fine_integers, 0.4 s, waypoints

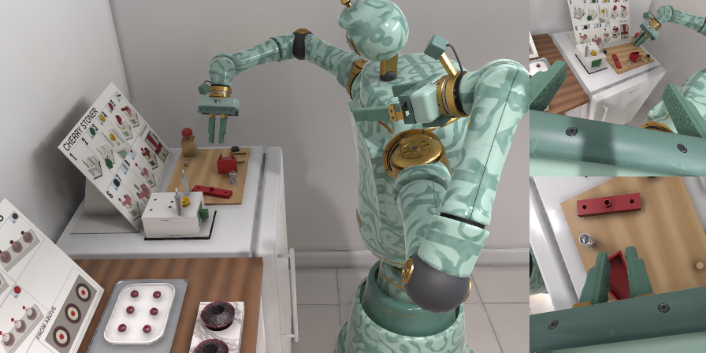R 527 -268 126, 16 52 -84, 96 -28 0, 20. L 188 284 455, 66 -68 -33, -72 -70 1, 110. Base. Camera 404 1105 831, -1 -85 -53, -100 5 -7
52682,-26850,12584,-21838,-16369,-6450,1975,18834,28437,45475,20677,-8639,14690,11000,0,0,0

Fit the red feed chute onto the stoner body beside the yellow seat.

52751,-29640,11216,-20291,-18069,-5694,1975,18854,28454,45465,20680,-8640,14688,11000,20,-11,-1
